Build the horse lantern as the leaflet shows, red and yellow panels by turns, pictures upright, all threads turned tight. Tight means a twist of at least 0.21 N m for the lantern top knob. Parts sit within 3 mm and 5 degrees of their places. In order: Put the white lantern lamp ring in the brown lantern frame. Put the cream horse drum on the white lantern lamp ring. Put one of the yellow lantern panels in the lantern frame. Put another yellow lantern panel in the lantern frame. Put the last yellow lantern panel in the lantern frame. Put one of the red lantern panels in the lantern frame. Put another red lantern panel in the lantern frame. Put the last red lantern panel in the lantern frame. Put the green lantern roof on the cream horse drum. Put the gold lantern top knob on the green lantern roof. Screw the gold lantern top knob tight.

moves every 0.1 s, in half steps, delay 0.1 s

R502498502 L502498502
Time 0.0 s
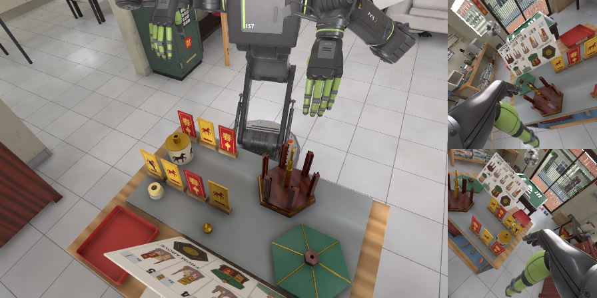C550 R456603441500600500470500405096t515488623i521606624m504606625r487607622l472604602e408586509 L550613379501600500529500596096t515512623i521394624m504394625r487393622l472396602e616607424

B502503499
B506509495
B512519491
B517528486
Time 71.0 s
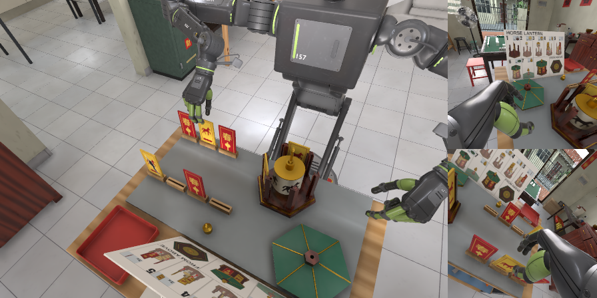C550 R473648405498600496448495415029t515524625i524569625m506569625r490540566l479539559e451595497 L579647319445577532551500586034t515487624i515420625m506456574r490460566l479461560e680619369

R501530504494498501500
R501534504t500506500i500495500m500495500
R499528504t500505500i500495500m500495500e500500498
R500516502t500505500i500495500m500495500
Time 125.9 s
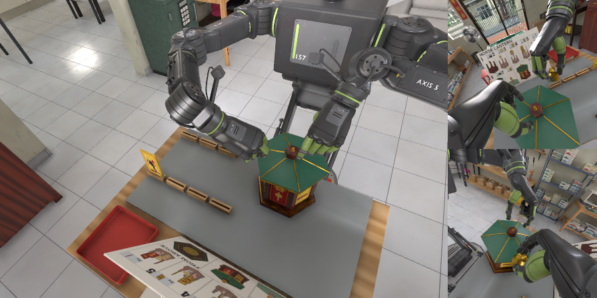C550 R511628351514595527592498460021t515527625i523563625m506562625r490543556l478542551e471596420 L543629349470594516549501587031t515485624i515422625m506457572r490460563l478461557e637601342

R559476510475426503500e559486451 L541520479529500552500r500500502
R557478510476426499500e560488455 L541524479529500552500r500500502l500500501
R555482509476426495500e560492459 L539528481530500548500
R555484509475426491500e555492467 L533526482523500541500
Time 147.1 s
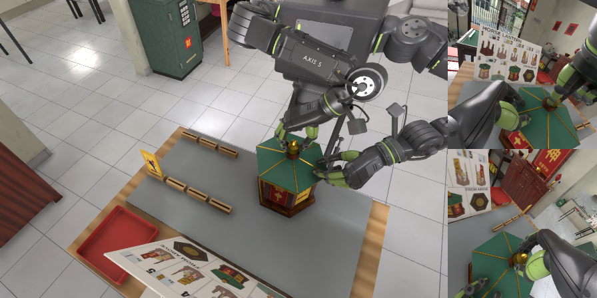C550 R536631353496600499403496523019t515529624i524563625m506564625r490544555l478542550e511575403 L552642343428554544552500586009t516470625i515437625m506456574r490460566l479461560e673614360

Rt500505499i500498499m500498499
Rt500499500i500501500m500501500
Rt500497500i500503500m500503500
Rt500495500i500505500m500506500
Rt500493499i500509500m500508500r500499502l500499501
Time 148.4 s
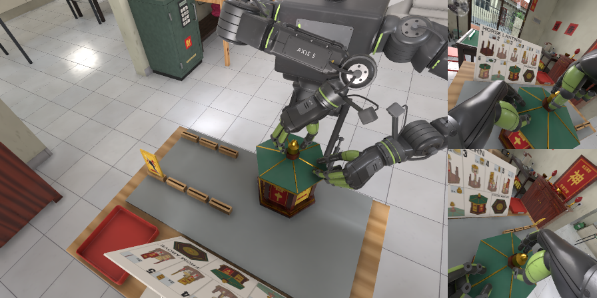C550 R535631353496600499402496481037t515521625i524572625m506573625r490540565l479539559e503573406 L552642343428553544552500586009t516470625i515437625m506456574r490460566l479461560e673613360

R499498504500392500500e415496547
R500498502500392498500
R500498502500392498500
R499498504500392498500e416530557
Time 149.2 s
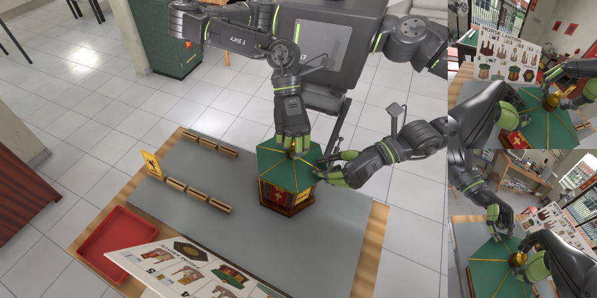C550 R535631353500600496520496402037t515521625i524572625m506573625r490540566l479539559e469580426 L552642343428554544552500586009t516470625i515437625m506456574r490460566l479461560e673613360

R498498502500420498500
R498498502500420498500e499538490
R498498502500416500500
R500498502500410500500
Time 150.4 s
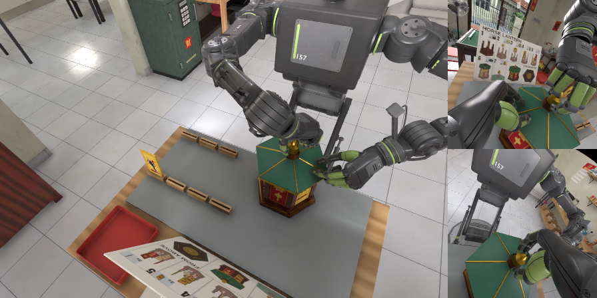C550 R536631353504600502580496560037t515521625i524572625m506573625r490540566l478539559e494594403 L552642343428553544552500586009t516470625i515437625m506456574r490460566l479461560e673613360

hold
hold
hold
Rt500512500i500490501m501489501e506490497
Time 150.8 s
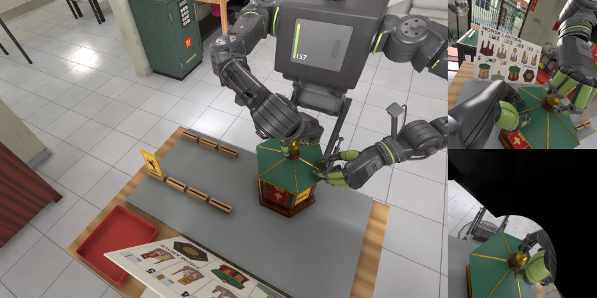C550 R535631353503600503573496568037t515521625i524572625m506573625r490540566l478539559e498594402 L552642343428554544552500586009t516470625i515437625m506456574r490460566l479461560e673613360

hold
Rt500506500i500493500m500490500
Rt500503499m500499499
R499498504t501510497i499496499m500497498r500500499l500500499
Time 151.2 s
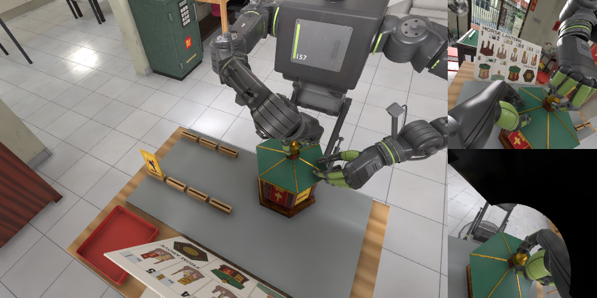C550 R535631353502600503574496568023t515526625i524564626m506564626r490540566l478539559e498592402 L552642343428553544552500586009t516470625i515437625m506456574r490460566l479461560e673613360

Rt501518495i499493498m500494497r500500497l501500497
Rt502524492i498489497m499489496
Rt502526491i498488496m499488495r500500497l501501497
R501496504500516500500i498487496m499488495r500500497l501500498
R501498504500546500500l500500498e450498524
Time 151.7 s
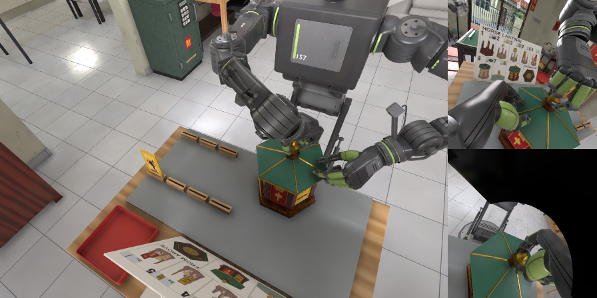C550 R535631353502600503574497568020t515529624i524563625m506564625r490540563l479539556e498593402 L552642343428553544552500586009t516470625i515437625m506456574r490460566l479461560e673613360

R499498504500576500500i498488496r500500497l500500498
R499498504500596500500t502524492i498489496m500490496l500500498
R499498504498606500500t503522493i498490497r500500497l500501498e406488568
R500498502498610500500m500491496l500501498
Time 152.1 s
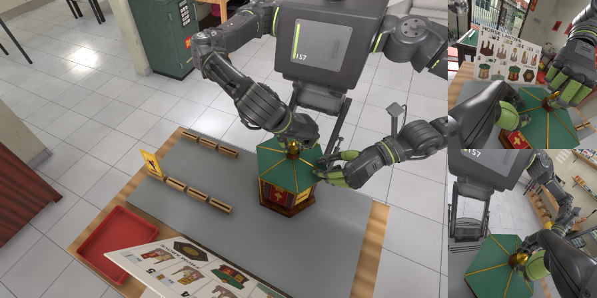C550 R535631353502600501597498524019t514529624i524563625m506563625r491540560l479540554e482592411 L552642343428554544552500586009t516470625i515437625m506456574r490460566l479461560e673613360

R500498502498604498500t503521493i499491497r500501498e441456567
R500498502498596498500l500501499
R500498502500588498500r499501499l500501499e486424547
R500498502500580498500t503520494r499501499
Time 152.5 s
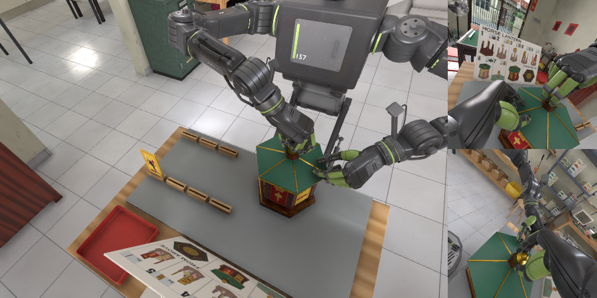C550 R535631353502600498586497450019t514529624i524562625m507564625r491541557l479541552e469583425 L552642343428554544552500586009t516470625i515437625m506456574r490460566l479461560e673613361

R500498500498572498500
R500498500498570500500t502515496i498494498m499493497r500501499
R500498502500570500500t502516495r500502499e560410506
R498500502500570500500t502515496
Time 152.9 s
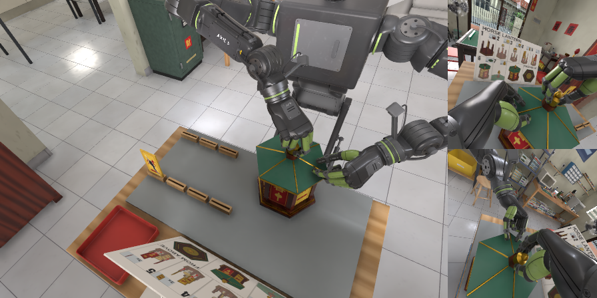C550 R535631353501600496547496412020t514529625i524562625m506564625r490542556l478541551e473564430 L552642343428553544552500586009t516470625i515437625m506456574r490460566l479461560e673613360

R498500502500568500500t502516495i499493498e542468487
R498498502500580500500t502517495i499492498m500492497e540488473
R498498502500596498500t503520494i499490497m500491497
R498498502500608500500t503523493i498489497m500489496e597470456
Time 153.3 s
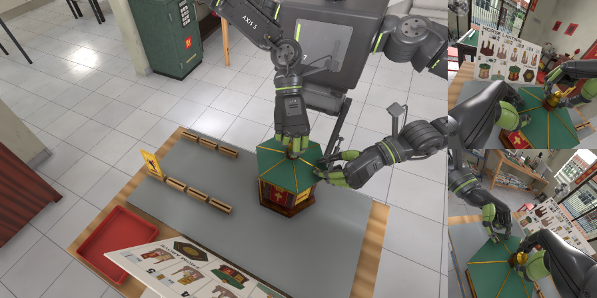C550 R535631353500600496495496400020t514529624i524563625m506564625r490543556l478542551e484555428 L552642343428553544552500586009t516470625i515437625m506456574r490460566l479461560e673613360

R498498502500610502500t503525491i498488496e597488450
R498498502498610502500e567534436
R498498502498608500500t502524492i498489497e538576424
R498496502500608500500t503522493i498490497e530598423
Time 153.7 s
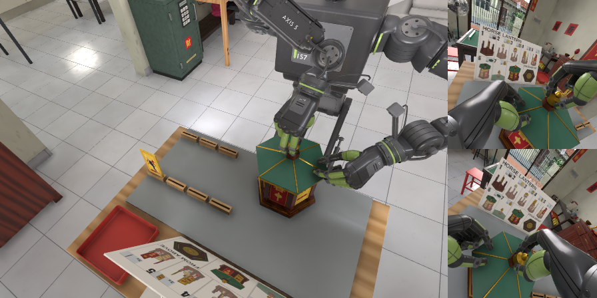C550 R536631352497600496425495434019t515529624i524562625m506563625r490543556l478542551e501554417 L553642343428553544552500586009t516470625i515437625m506456574r490460566l479461560e673614360

R498496502500610500500i498491497m499490496e534610428
R497496504500594500500t504521493i498492497m499491496e537586448
R497496506500568500500t504519494e538536475
R499496506500540500500i499493498m500492497
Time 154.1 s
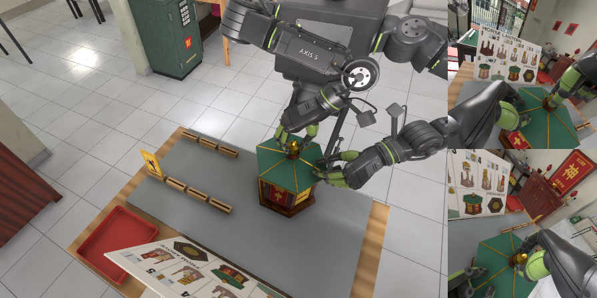C550 R535631352496600499400496505019t514529624i524562625m506563625r490543556l478542551e508574404 L552642343428553544552500586009t516470625i515437625m506456574r490460566l479461560e673613360

R499496506500518500500e519496496
Rt502519494i498491497m500491496
Rt501517495i498492497m500492497
Rt502518495i498491497
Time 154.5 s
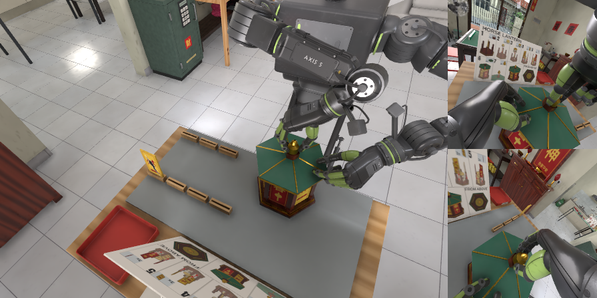C550 R536631353496600499403496524019t515529624i524563626m506564626r490543556l478542551e511574403 L552642343428554544552500586009t516470625i515437625m506456574r490460566l479461560e673613360

Rt501509498i500496499m500496499
Rt501500500i501500500m500501500
Rt500498500i500503500m500502500
Rt500496500i500505500m500504500
Rt500492500i500510500m500509500r500498502l500499501
Ri499508500m500507500r500497504l500499503
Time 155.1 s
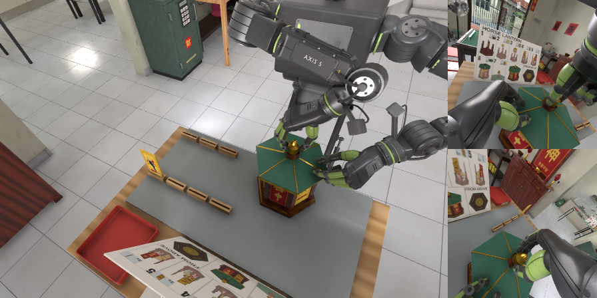C550 R535631353496600499403496524025t515526625i524566626m506566626r490543556l478542551e511574403 L552642343428554544552500586009t516470625i515437625m506456574r490460566l479461560e673613360

Rt500497500i499505500r500498507l500499503
Ri499501500l501499505
Rr500500504
Rr500500502l500500503
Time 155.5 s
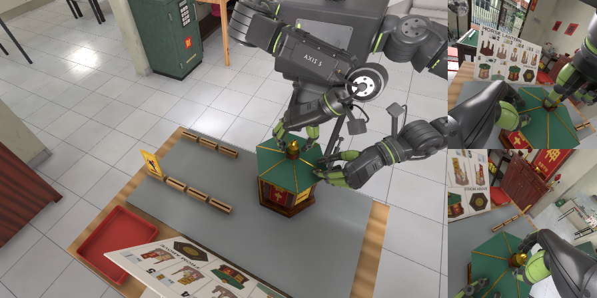C550 R535631353496600499403496523038t515520625i524573626m506573626r490540562l478540555e511574403 L552642343428553544552500586009t516470625i515437625m506456574r490460566l479461560e673613360

R497498504500480500500r500500502l500500502
R497498504500450500500r500500502l500500502e467504508
R497496504500420500500
R498498502500398498500
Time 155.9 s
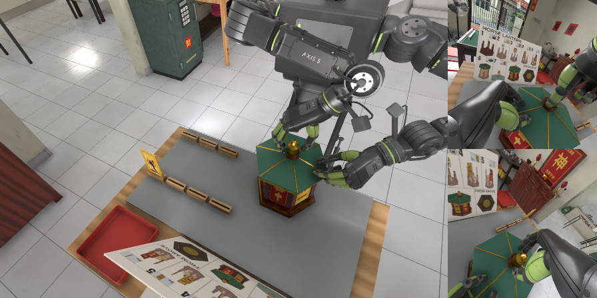C550 R535631353496600499400496506038t515520625i523573626m506573626r490540565l478540558e508574404 L552642343428553544552500586009t516470625i515437625m506456574r490460566l479461560e673613360

R498496502500388500500l501499501e422470544
R499498504500384500500
R499498504500384500500e406500556
R499500504500384498500
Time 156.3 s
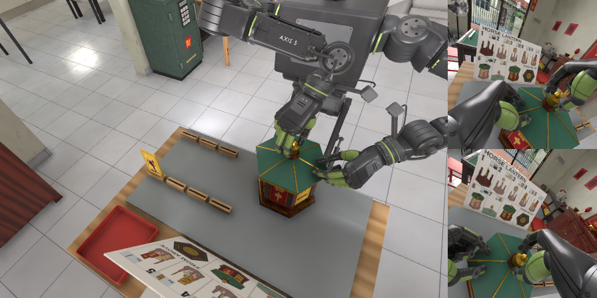C550 R535631352497600497427496432038t515520625i523573626m506573626r490540566l479539560e491570412 L552642343428553544552500586009t516470625i515437625m506456574r490460566l479461560e673613360

R499498504500390498500e414532557
R500498502498398498500e433526552
R500498502500406498500e454508544
R500498502500414498500e468510532
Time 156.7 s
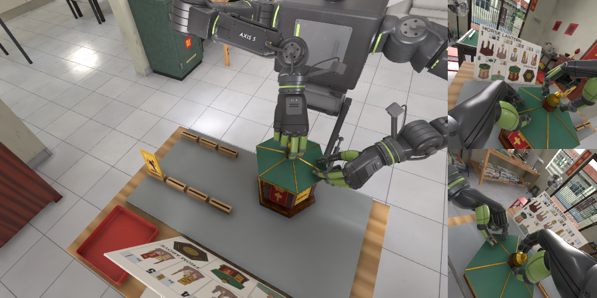C550 R535631353499600496500496400038t515520625i523573626m506573626r490540566l479539560e473575424 L552642343428554544552500586009t516470625i515437625m506456574r490460566l479461560e673614360

R498498500498422498500
R498498500500424498500
R498498500500424498500
R498498502500422498500
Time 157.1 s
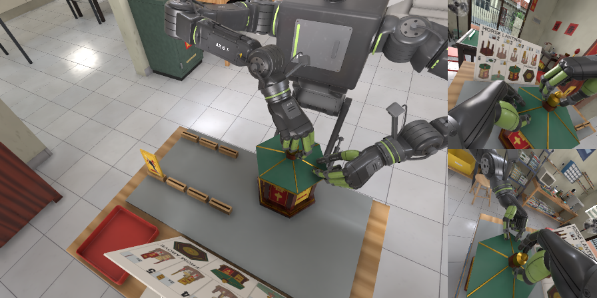C550 R535631353501600497557497418038t515520625i523573626m506573626r490540566l479539560e467581428 L552642343428554544552500586009t516470625i515437625m506456574r490460566l479461560e673614360

R500498502500418498500
R500498502500408500500
R500498502498400500500e554536439
R499498504498390500500
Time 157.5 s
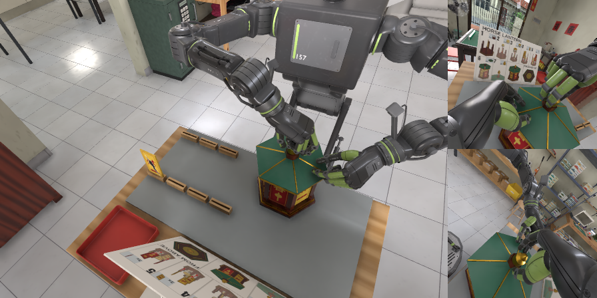C550 R535631352503600499594497467038t515521625i523573626m506573626r490540566l479539560e470594421 L552642343428554544552500586009t516470625i515437625m506456574r490460566l479461560e673613360

R499498504500388500500
R499500504500406500500e593494438
R501498504500430502500
R497496504500462502500e548482476
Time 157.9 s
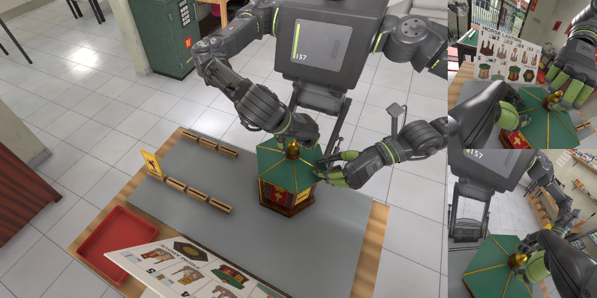C550 R536631353504600502591495542038t515521625i523573626m506573626r490540566l479539560e487596407 L552642343428553544552500586009t516470625i515437625m506456574r490460566l479461560e673613360

R497498504500486502500
hold
hold
hold
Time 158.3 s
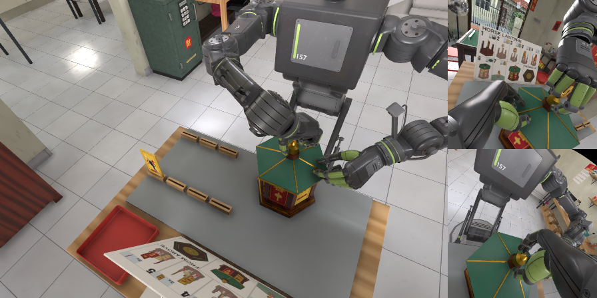C550 R535631353503600502582496557038t515521625i523573626m506573626r490540566l479539560e493594404 L552642343428554544552500586009t516470625i515437625m506456574r490460566l479461560e673613360

Rt500507500i500493500m500493500
Rt500513500i500487500m500487500
Rt500513500i500487500
Rt500509498i500496499m500496498r500500499l500500499
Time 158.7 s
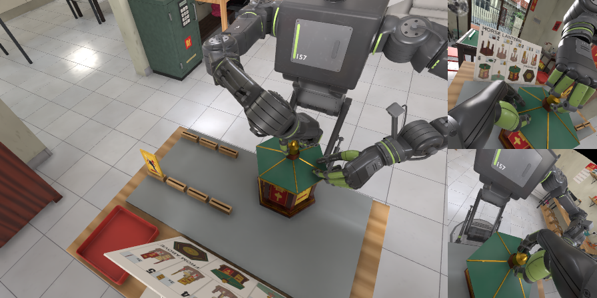C550 R535631353503600502582497557026t515526625i524567626m506567626r490540566l479539560e493594404 L552642343428553544552500586009t516470625i515437625m506456574r490460566l479461560e673613360

Rt502519493i499494497m500494496r500500497l500500498
Rt502523491i498492496m499492495l501500497
R501496504500504500500t502524491i498490496m499490495r500500497e500490502
R501496504500530500500t503531487i498486495m499487493r500500497l501501497
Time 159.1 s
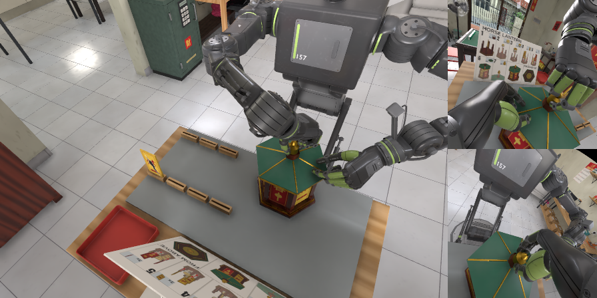C550 R535631353503600502582497557020t516529624i524564625m506564625r490540564l479539558e493594404 L552642343428553544552500586009t516470625i515437625m506456574r490460566l479461560e673613360

R501496504500562500500t503532486i498485494m500486493
R501496504498584498500t504535485i498483494m500484493r500500497l500500498
R502496502498596498500t503531487i498485495m500485494r500500497l500500498e417490562
R502496502500602498500t502524491i498489497m499488496l500500498
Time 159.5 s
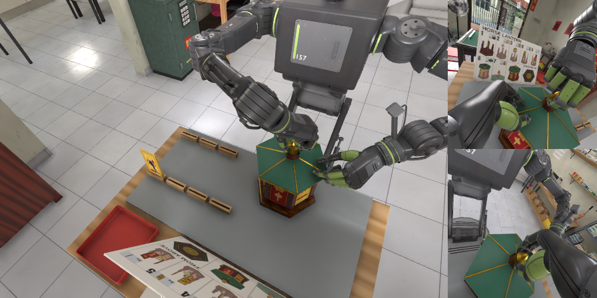C550 R535631353502600501598497520018t515530624i524563625m506564624r490540561l479540555e481594411 L552642343428554544552500586009t516470625i515437625m506456574r490460566l479461560e673613360

R502498502500602500500r500501497l500501498
R500498502498594498500l500501498e463446554
R500498500498586498500t504527490i498488496m499487495
R500498500500580498500t503525491i498489496m500488495r499501499l500501499
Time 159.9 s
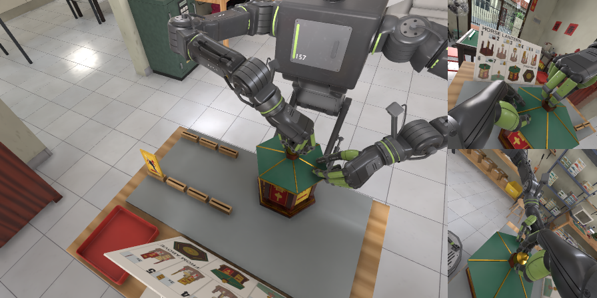C550 R535631353502600498586497450019t515529624i524563625m506564625r490541557l479540552e468585425 L552642343428554543552500586009t516470625i515437625m506456574r490460566l479461560e674613361

R500498500500574498500t503523492i498490497m500489496
R500498500500572500500m500490496r500502499l500501499e533416512
R500498502500572500500i498491497
R498498502500572500500t503526491i498489496m499488495e537452493
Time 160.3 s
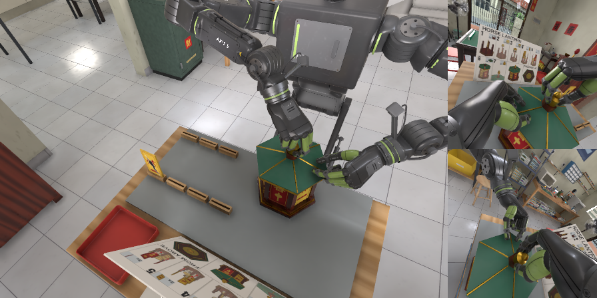C550 R535631353501600497546497411019t515529624i524563625m506564625r490542556l478541551e471569430 L552642343428553544552500586009t516470625i515437625m506456574r490460566l479461560e673613360

R498498502498574500500t503523493i498490497m499490496e531484480
R498498502498584500500r499500500
R498498502500596500500t503524491m500489495
R498498502500590500500i499489496
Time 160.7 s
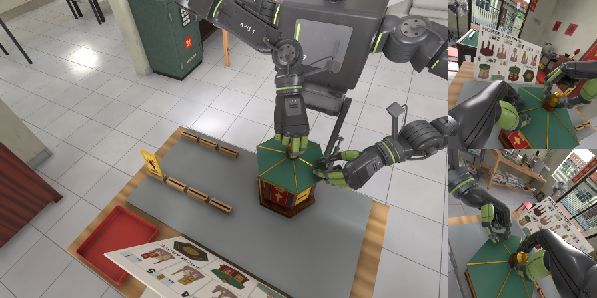C550 R535631353500600496492496400019t515530624i523563625m506564625r490543556l478542551e480561426 L552642343428553543552500586009t516470625i515437625m506456574r490460566l479461560e673614360

R498498502500572500500t503525491m500488495e567480466
R496498501500554500500t503524491m500489495
R497496504500542502500t504528489i498488496m499487494 Li500499500
R497496504500536500500t505532487i497487495m499485494
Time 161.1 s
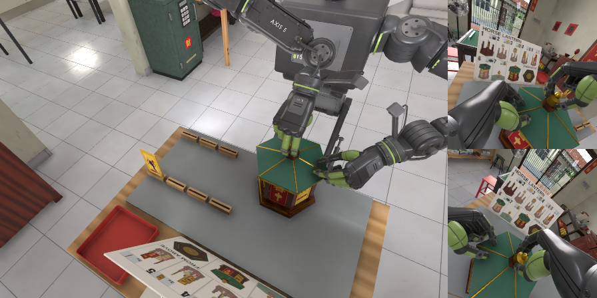C550 R535631352498600496441496420019t515529624i524562625m507564625r490543556l478542551e493557419 L552642343428553544552500586009t516470625i515437625m506456574r490460566l479461560e673613360

R497496504500536500500t505533486i497486495m499485493
R497496504500536500500 Li499499500
R497496504500534500500e519520476
R497496504500536500500e510534473 Lt499499499
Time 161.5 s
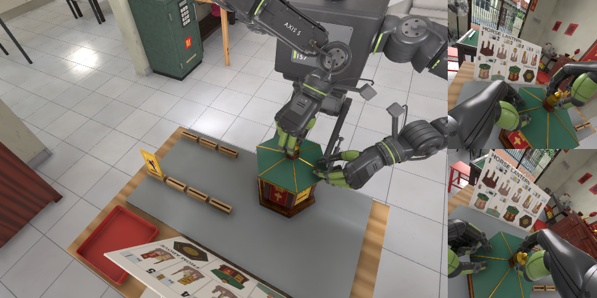C550 R536631353497600497421496438018t515530624i524563625m507564625r490543556l478542551e500557416 L552642343428553544552500586009t516470625i516437625m506456574r490460566l479461560e673613360

R497496504500536500500t504531487e510536473
R497496504500534500500e511534475 Lt499500500
R497496504500534500500t504530488i498487495m499486494e511536475
R497496504500536500500e513536476
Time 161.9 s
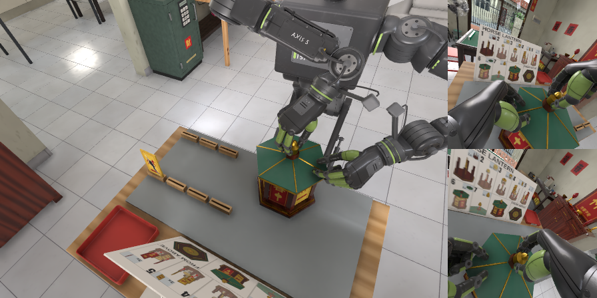C550 R536631353496600497408496461018t515530624i524563625m507564625r490543556l478542551e502564410 L552642343428553544552500586008t515469624i515437625m506456574r490460566l479461560e673614360

R497496504500536500500e513536478
R497496504500534500500e513538478 Li499500500
R497494504500534500500e515538480
R497494504500536500500
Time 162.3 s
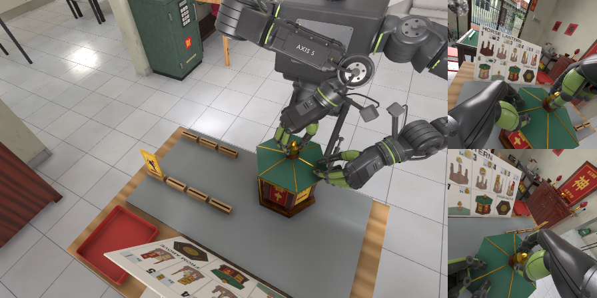C550 R536631353496600498401496486018t515530624i524562625m507564625r490543556l478542551e504572405 L552641343428553544552500586008t515469624i515437625m506456574r490460566l479461560e673613360

R499496504500534500500t505529488
R497494504498524500500
hold
hold
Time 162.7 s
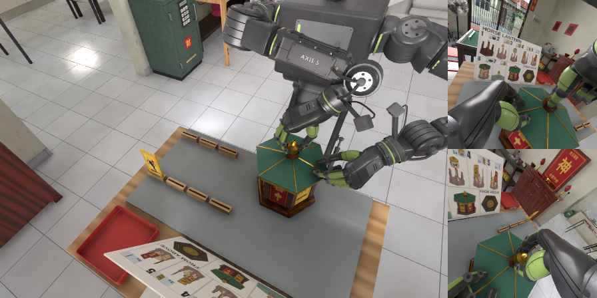C550 R536631353496600499400496508018t515530624i525562625m507564625r490543556l478542551e508576403 L552641343428553544552500586008t515470625i515437625m506456574r490460566l479461560e673613360

Rt504525491i497489496m499488495
Rt502511497i499496499m500495498
Rt500499500i500501500m500501500
Rt500497500i501503500m500503500
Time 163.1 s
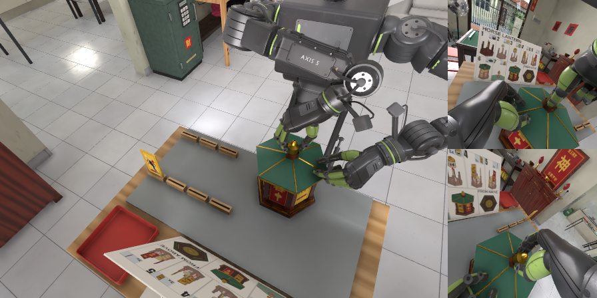C550 R535631353496600499401496509019t515529624i524563625m506564625r490543556l478542551e508576403 L552641343427553544552500586008t515470625i515437625m506456574r490460566l479461560e673613360

R499496504t500496500i500504500m500505500 Li499499501
Rt500492500i500509500m500509500r500499504l500499503
Ri499507500m500506500
Rt500496500r500498507l501498506
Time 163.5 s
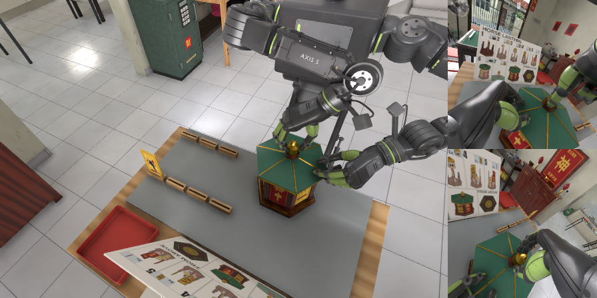C550 R535631353496600499401496510030t515524624i525568625m507570625r490542557l478541551e508576403 L552641343427553543552501586008t515470625i515436626m506456574r490460566l479461560e673613360

Rl501499503
Rt500501500r500501503l500500502 Li499500500
Rr500500502l500500502
Rr500500502 Li499500499
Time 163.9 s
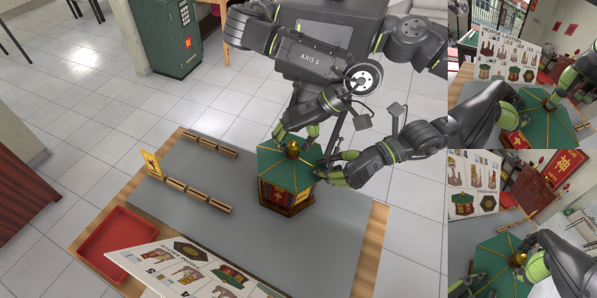C550 R535631353496600499401496509037t515520624i524573625m507573625r490541563l478540557e508576403 L552641343427553543552501586008t515470625i515437626m506456574r490460566l479461560e673613360

Rr500499503
R499498504500498500500r500500501l501500502
R497498504500476500500r500500501
R496498501502446500500
R496496501502428500500e454478524 L499500506500496500500t500499499
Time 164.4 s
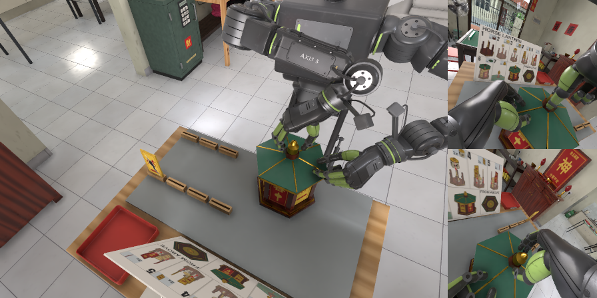C550 R535631353496600499400496502037t515520624i524573625m506573625r490541566l479539559e506576403 L552641343428553544552500586009t515470625i515437625m506456574r490460566l479461560e673613360

R498496502500422498500 L499500506500494500500
R499496504500428498500e442500525 L499500504500494500500
R499498504498440500500 L499500504
R500498502498464500500
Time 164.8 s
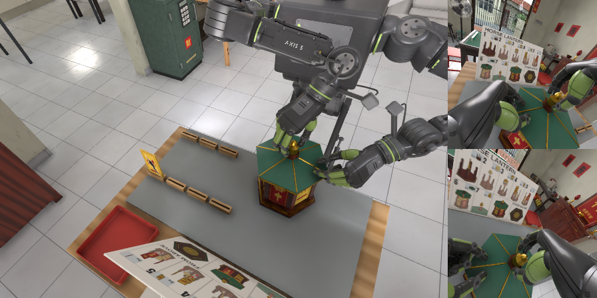C550 R535631353497600498414496450037t515520624i524573625m506573625r490541566l479540559e495573409 L552641343426553541549501587008t515469624i515437625m506456574r490460566l479461560e674614361

R500498502500486500500
Lt499501501
hold
Rt500504500i500498500m500496500
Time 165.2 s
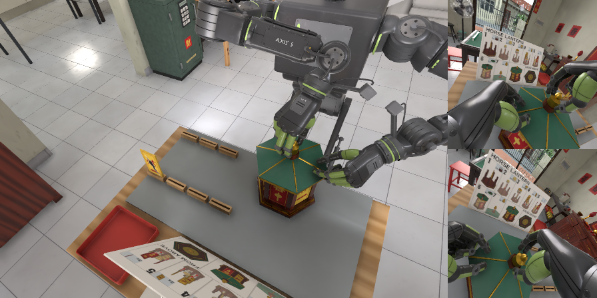C550 R535631352497600497423496436037t515520624i524573625m506573625r490541566l479540559e491573411 L552642343426553541549501587008t515469624i515437625m506456574r490460566l479461560e674614361

Rt500512500i500489500m500488500
Rt500512500m500488500
Rt500507500i500490500m500495500 Lt499501500
Rt500499499i500498500
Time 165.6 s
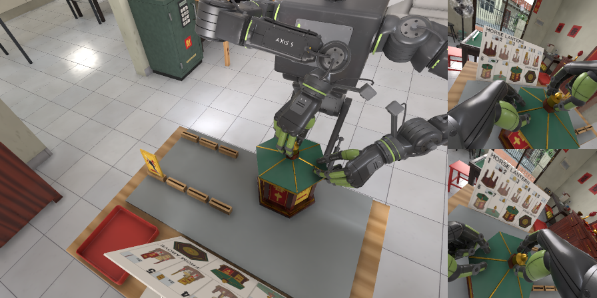C550 R535631353497600497423496436023t515527625i524564625m507564626r490541566l479540559e491573411 L552641343426553541548500587008t516469625i515437625m506456574r490460566l479461560e674614361

Rt501513496i499496498m499493497r500500499l500500499
Rt503526491i498491496m499487494r500500497l500500497
R499498504t504537485i497485494m499483492
Rt504537484i497485494m499483492r500500497
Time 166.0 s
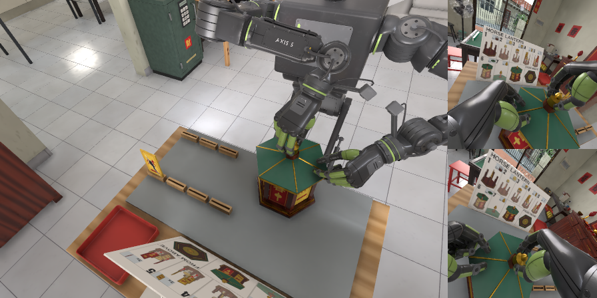C550 R535631352497600497423496436020t515528624i524562625m506562625r490541564l479540558e491574411 L552642343426553541548500587008t516469624i515437625m506456574r490460566l479461560e674614361

R497496504498512500500i498484494r500500497l501501498 Lt498501500
R497498504498526500500l501501498 Li499499501
R497498504500534500500t503534485r500500497l501501498
R496498503500536500500t503533486i497486495l500500498 Lt498502500
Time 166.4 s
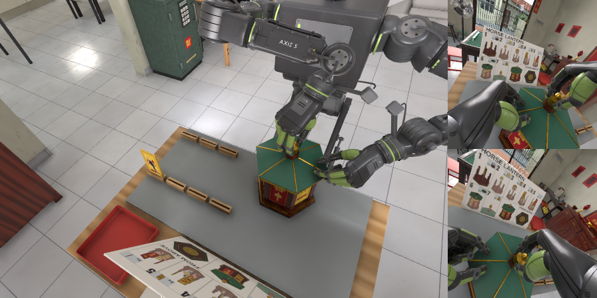C550 R535631353497600497416496446018t515529624i525562625m505563625r490541561l479540555e493574409 L552641343426553541548500587008t515469624i515436626m506456574r490460566l479461560e674614361

R497498504500536500500t503532487m500484492r500501497l500500498
R497498504500536500500t504530488i497488496m501485493l500500498 Lt499501500
R497498504500536500500r500501497l500501498 Li500500499
R497498504500534500500t504529489e530502488
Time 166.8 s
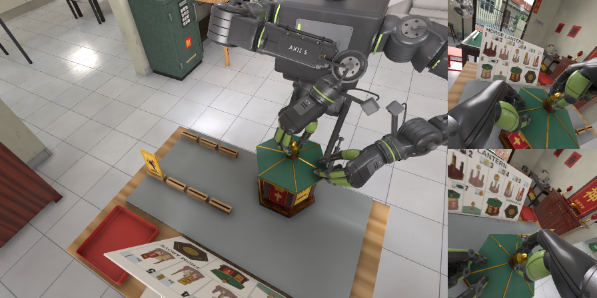C550 R535631353497600498405496470018t514529624i524562625m506563625r490541558l479541552e498575406 L552641343426553541548501587009t515470624i515437626m506456574r490460566l479461560e674614361

R497498504500534500500t504528490i497488496m499485494r500501498l500501499
R497498504500536502500i497489496 Lt499500500
R497498504500536500500t504527490r500501499
R497498504500534500500m499486494e527500491
